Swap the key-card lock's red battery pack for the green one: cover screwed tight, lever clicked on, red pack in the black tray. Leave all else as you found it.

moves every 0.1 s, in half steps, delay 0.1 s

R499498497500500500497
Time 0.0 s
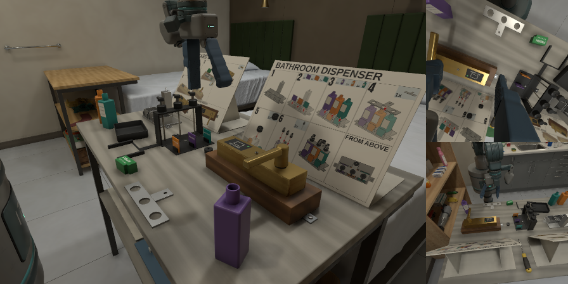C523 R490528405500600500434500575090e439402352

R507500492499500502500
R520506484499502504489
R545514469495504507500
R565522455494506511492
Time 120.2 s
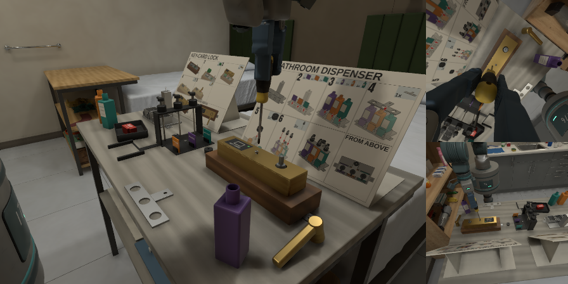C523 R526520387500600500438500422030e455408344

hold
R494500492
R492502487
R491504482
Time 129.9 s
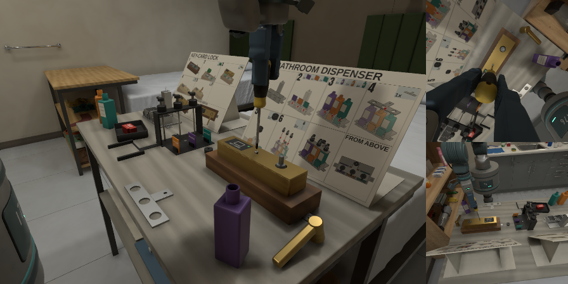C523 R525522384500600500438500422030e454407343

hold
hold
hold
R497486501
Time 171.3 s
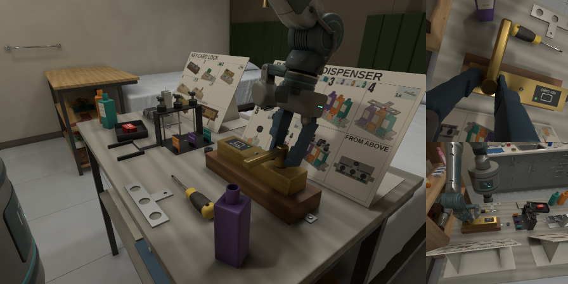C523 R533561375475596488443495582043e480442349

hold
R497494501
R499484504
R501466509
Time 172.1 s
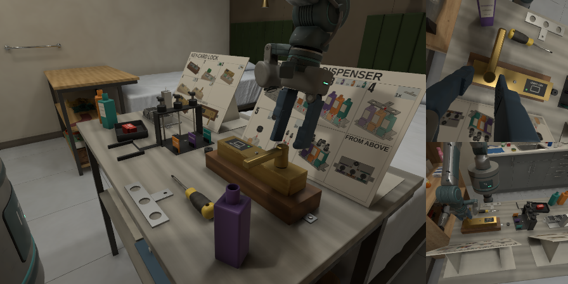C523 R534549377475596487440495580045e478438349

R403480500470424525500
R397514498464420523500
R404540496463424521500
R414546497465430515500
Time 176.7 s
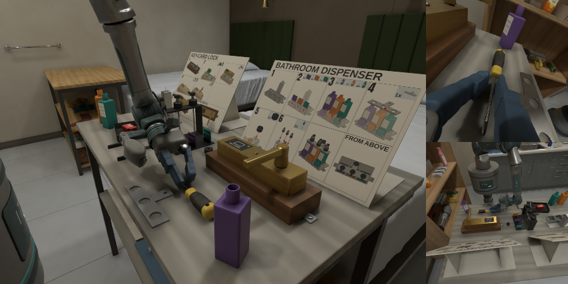C523 R481581380546545424416495446016e438462399

R501504498
R501504498
R501504498
R499504497
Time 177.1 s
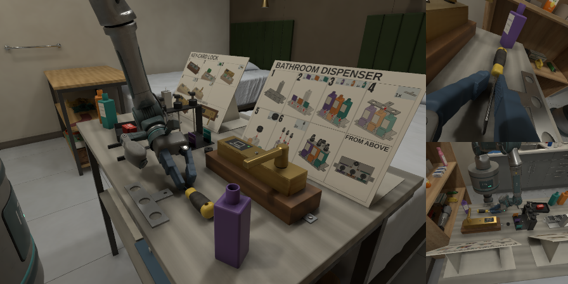C523 R481582380546545424416495446016e438464400

R499502497
R499498497
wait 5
R501498498
R501498498502500501484
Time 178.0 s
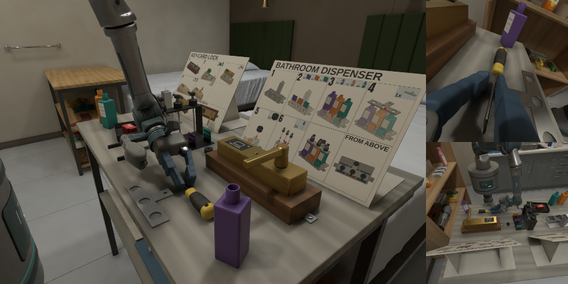C523 R481582380546545424416495446016e438464400

hold
hold
hold
R501498498
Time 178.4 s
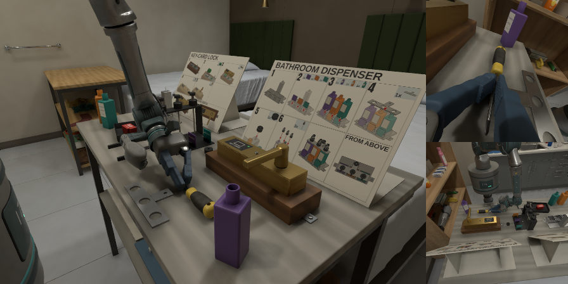C523 R481582380546546424416496446004e438464400

hold
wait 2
R501488498
R501476498
R501470498
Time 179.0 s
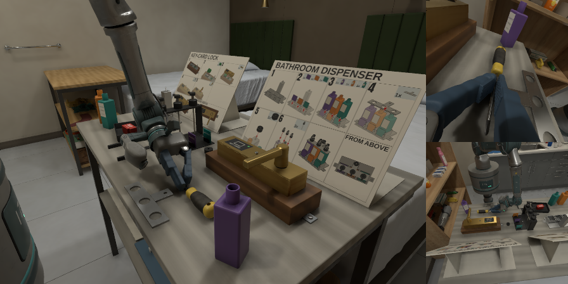C523 R482582381546546424416496446004e438463400

R499472497
R499480497
hold
hold
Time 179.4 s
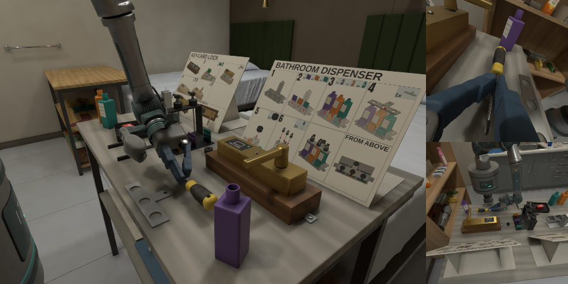C523 R481577381546546424416496446004e438459399

hold
R500478500
R499456504501496498500
R496426522501490498500
R496408543498480499500
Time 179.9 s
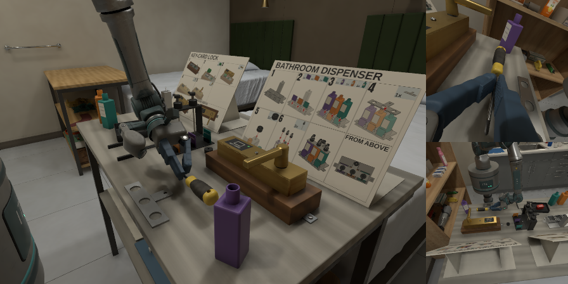C523 R482573381547546424416496446004e437455398

R501402570498462499500
R509412588498442499500
R518434593498426499500
R524458593500418500500
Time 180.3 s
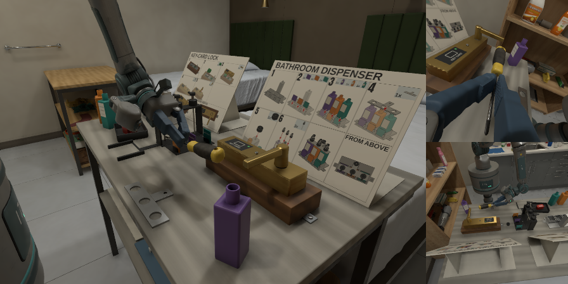C523 R482556394564545438432496427004e427440396

R528474590500416500500
R526482588501414498500
R526484590500414500500
R525488591502414501500
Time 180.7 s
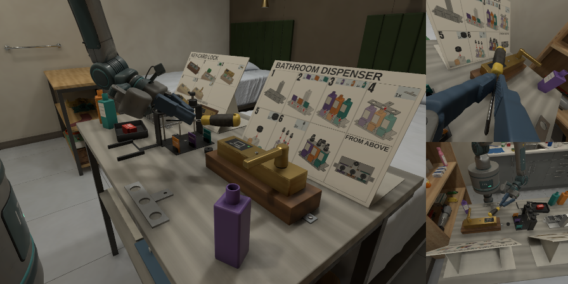C523 R487549413588545482482495402004e421431393

R535494599501416503500
R544504604501420503500
R560518606500436500500
R573530600502456501500
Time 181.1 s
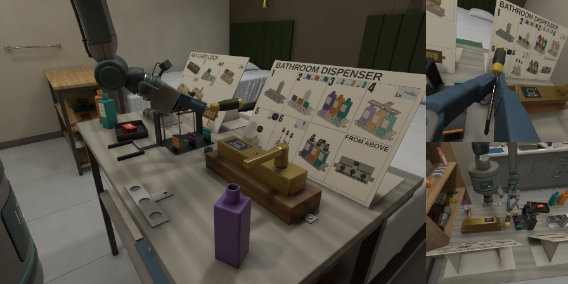C523 R494548433583545532538495408004e430427387

R584540593502476501500
R588544586502488501500
R590548582
R591548579500498500500
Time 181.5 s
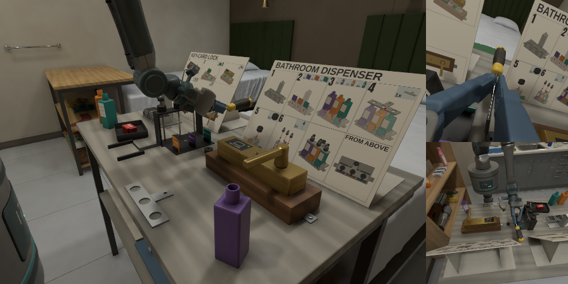C523 R510555452574546549557496418004e443439388

R586548575500498500500
R579546566
R556540545
R535532527
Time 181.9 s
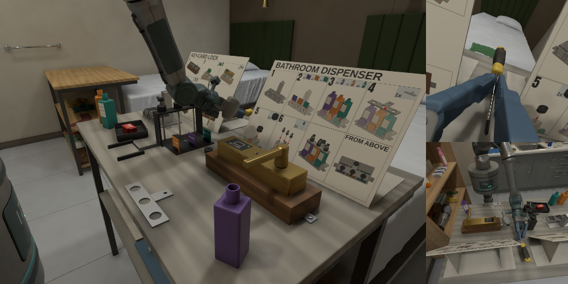C523 R526565468573546550558495419004e450456391

R516516508
R506506500
hold
R501498496
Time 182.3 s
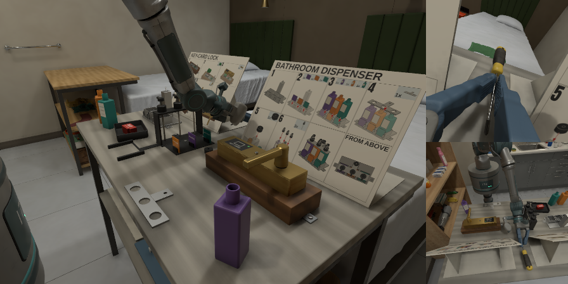C523 R531570472573546550558495419004e452463392

hold
hold
R499514496
R499532496
R499548497
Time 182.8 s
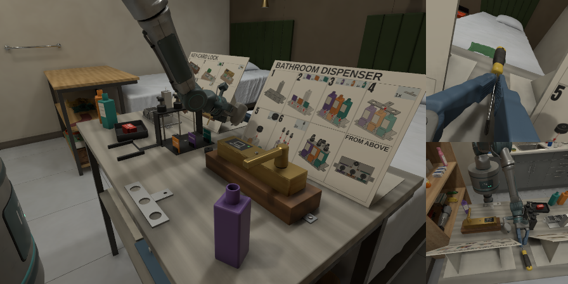C523 R531571472573546550558495419004e452464392

R501546498
R499536497
R499522497
R499510497
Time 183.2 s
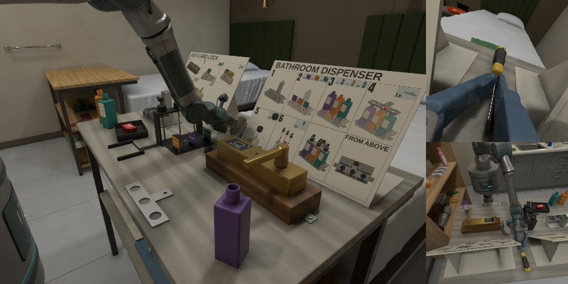C523 R531580472574546550558495419004e453473393

R499502497502498501513
hold
R499496496500500500500
hold
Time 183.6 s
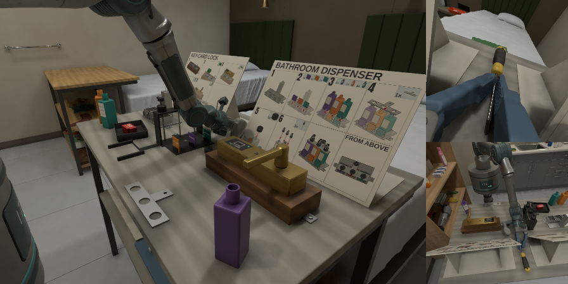C523 R531582472573545551559496419004e453475393

hold
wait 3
R501494496
R505488493
R503462492
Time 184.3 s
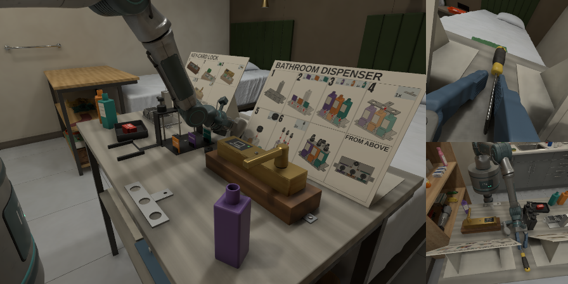C523 R531582472573546551559496419019e453474393

R495434490499502502500
R474410476498506506500
R453404454496512511504
R429414431494520517500
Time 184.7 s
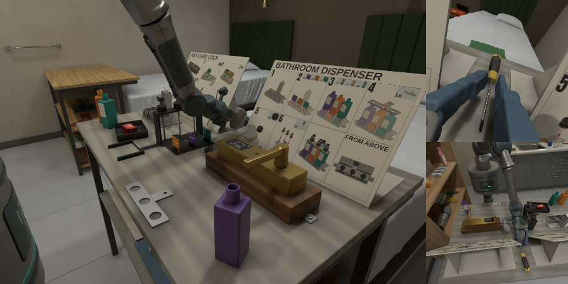C523 R530571470573547549557496418019e452463392

R415430417493526519515
R409442409493528519500
R415438404496532518523
R425430400497534516500
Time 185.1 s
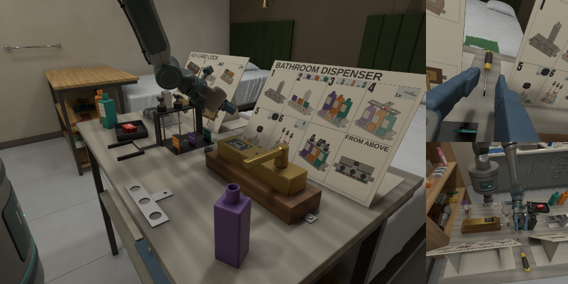C523 R514556455574557537545499411034e442438388

R435424397496536511533
R445424398497536508500
R450430406499534504519
R463444425497528503500
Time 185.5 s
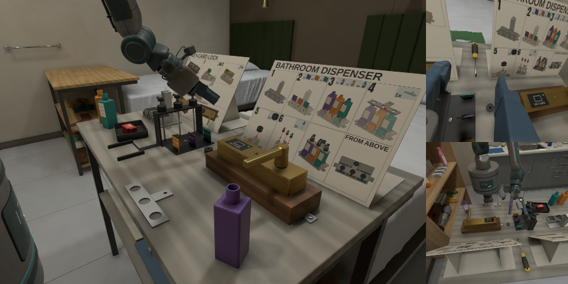C523 R500542436575563519524501403081e431419380

R474462448497520501500
R488480473497512501500
hold
hold
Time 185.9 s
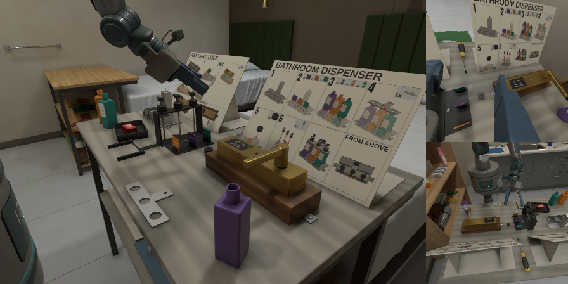C523 R495534425576564508510501400090e425411375

R499498497
hold
hold
hold
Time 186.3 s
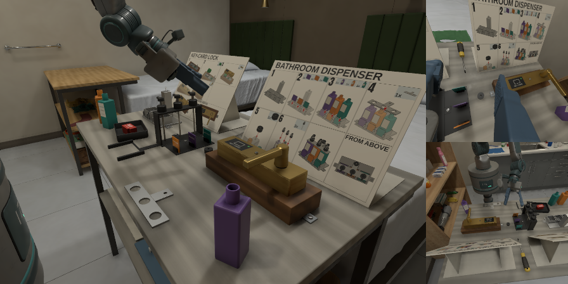C523 R494534425576564507509500400090e425411375

hold
hold
hold
hold
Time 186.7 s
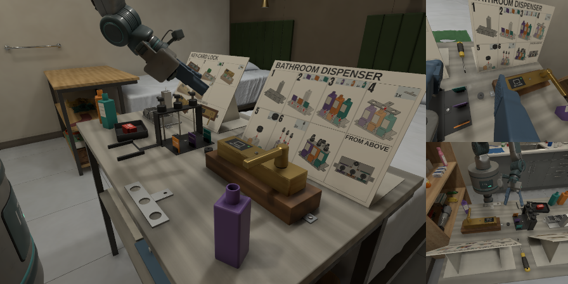C523 R494534425576564507509500400090e425411375

hold
hold
hold
hold
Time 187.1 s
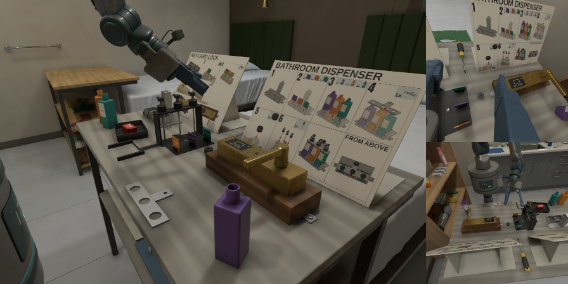C523 R494534425576564507509500400090e425411375

done
